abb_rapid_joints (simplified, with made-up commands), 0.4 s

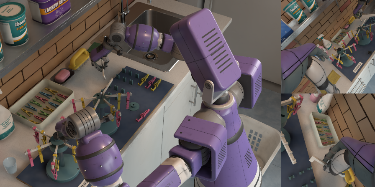R joints 88 32 -65 63 66 -72 -11, 627 -209 198, 0 -25 -97, 82 56 -15, 2, tips 15 38 124, 24 54 126, 6 55 125, -11 43 56. L joints 91 82 -29 101 102 -105 1, 329 399 449, 0 0 -100, -92 39 0, 90, tips 15 6 124, 23 -99 125, 6 -99 125, -10 -40 66. Torso joints 533. Base. Camera -263 1072 1477, 35 -65 -68, -88 -48 1
T_ROB_R: MoveAbsJ [87.8,31.9,-65.0,63.2,66.2,-72.5,-11.5], v10, fine, tool0;
T_ROB_R: g_MoveTo 1.5;
T_ROB_R: Set_thumb [15.1,37.9,124.0];
T_ROB_R: Set_index [24.0,54.4,125.5];
T_ROB_R: Set_middle [6.0,54.5,125.3];
T_ROB_R: Set_ring [-10.8,42.8,55.6];
T_ROB_L: MoveAbsJ [91.2,82.3,-29.3,101.3,101.9,-104.8,1.1], v10, fine, tool0;
T_ROB_L: g_MoveTo 90.1;
T_ROB_L: Set_thumb [15.2,5.7,124.0];
T_ROB_L: Set_index [23.5,-99.4,125.3];
T_ROB_L: Set_middle [6.2,-99.3,125.0];
T_ROB_L: Set_ring [-9.9,-40.5,66.0];
Set_torso [532.6];
Set_base [0.0,0.0,0.0];

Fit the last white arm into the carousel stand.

T_ROB_R: MoveAbsJ [91.9,23.8,-66.3,64.6,68.1,-80.1,-19.1], v300, fine, tool0;
T_ROB_R: g_MoveTo 0.0;
T_ROB_R: Set_thumb [15.9,49.8,119.8];
T_ROB_R: Set_index [22.7,48.5,123.5];
T_ROB_R: Set_middle [5.5,49.2,122.6];
T_ROB_R: Set_ring [-10.8,42.8,55.5];
T_ROB_L: MoveAbsJ [91.2,82.4,-29.3,101.3,102.0,-104.8,1.1], v10, fine, tool0;
T_ROB_L: g_MoveTo 90.2;
T_ROB_L: Set_thumb [15.2,5.6,124.0];
T_ROB_L: Set_index [23.5,-99.0,125.7];
T_ROB_L: Set_middle [6.1,-99.6,125.7];
T_ROB_L: Set_ring [-9.8,-40.6,66.3];
Set_base [0.0,-0.1,0.0];
